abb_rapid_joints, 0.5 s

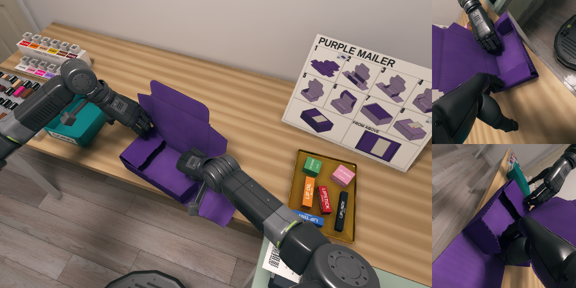R joints 63 39 -89 94 67 -32 -25, 481 -69 24, 30 0 -95, 20 98 7, 11, tips 19 34 124, 21 61 126, 4 59 124, -12 57 122, -28 59 109. L joints 47 26 -37 84 58 -88 -58, 523 165 92, 19 26 -95, -6 97 25, 84, tips 15 4 124, 21 -100 125, 4 -90 123, -12 -98 122, -28 -98 105. Torso joints 335. Base. Camera 132 -253 754, 54 18 -83, 34 -94 2
T_ROB_R: MoveAbsJ [63.0,38.9,-89.3,94.5,67.2,-31.7,-25.5], vmax, fine, tool0;
T_ROB_R: g_MoveTo 10.6;
T_ROB_R: Set_thumb [18.9,34.5,123.6];
T_ROB_R: Set_index [20.8,61.0,125.6];
T_ROB_R: Set_middle [4.3,59.1,123.6];
T_ROB_R: Set_ring [-12.1,57.3,122.0];
T_ROB_R: Set_little [-27.6,59.4,109.3];
T_ROB_L: MoveAbsJ [46.8,25.6,-36.6,83.9,58.3,-87.8,-58.4], vmax, fine, tool0;
T_ROB_L: g_MoveTo 83.6;
T_ROB_L: Set_thumb [15.0,3.7,124.4];
T_ROB_L: Set_index [20.7,-100.0,124.8];
T_ROB_L: Set_middle [4.0,-89.9,122.9];
T_ROB_L: Set_ring [-12.2,-98.0,121.9];
T_ROB_L: Set_little [-28.3,-98.1,105.3];
Set_torso [335.1];
Set_base [0.0,0.0,0.0];

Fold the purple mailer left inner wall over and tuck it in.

T_ROB_R: MoveAbsJ [63.1,38.9,-89.3,94.2,67.7,-31.7,-26.0], vmax, fine, tool0;
T_ROB_R: g_MoveTo 10.4;
T_ROB_R: Set_thumb [18.8,34.2,123.6];
T_ROB_R: Set_index [20.8,61.1,125.6];
T_ROB_R: Set_middle [4.3,59.2,123.6];
T_ROB_R: Set_ring [-12.1,57.4,122.0];
T_ROB_R: Set_little [-27.7,59.5,109.3];
T_ROB_L: MoveAbsJ [46.9,24.9,-38.4,82.1,56.0,-87.6,-58.3], vmax, fine, tool0;
T_ROB_L: g_MoveTo 92.8;
T_ROB_L: Set_thumb [15.1,3.1,125.1];
T_ROB_L: Set_index [20.7,-82.9,126.8];
T_ROB_L: Set_middle [2.1,-124.9,117.9];
T_ROB_L: Set_ring [-12.2,-98.2,121.9];
